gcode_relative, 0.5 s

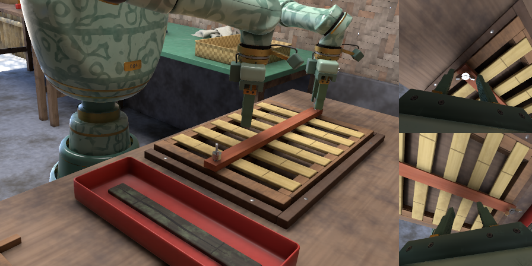R 511 8 98, 0 0 -100, 55 -84 0, 52. L 537 330 68, -1 0 -100, 54 -84 -1, 52. Base. Camera 919 -671 392, -57 72 -40, 77 64 7

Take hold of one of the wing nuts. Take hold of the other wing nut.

T1 G91 G1 X16.8 Y-96.4 Z5.9 A0.0 B0.2 C52.4 S52.0
T2 G91 G1 X-0.4 Y-0.6 Z0.2 A0.4 B-0.1 C50.7 S51.7
